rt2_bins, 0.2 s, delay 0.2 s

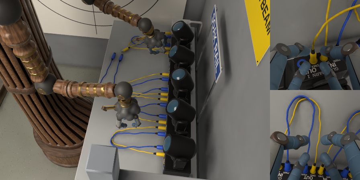R 544 -307 159, 8 2 -100, 57 82 6, 43, tips 0 -31 179, 32 0 179, 1 31 179, -31 0 179. L 679 282 110, 39 25 -89, -65 76 -8, 37, tips 0 30 178, 29 0 179, 2 -27 178, -27 2 178. Base. Camera 632 -955 1391, -5 57 -82, 99 12 2

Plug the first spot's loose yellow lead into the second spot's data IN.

0 128 128 128 128 128 128 199 128 128 128 128 128 128 128 128 128 128 128 128 107 134 129 120 138 76 206 128 128 128 128 128 128 127 127 128 127 127 128 128 128 128
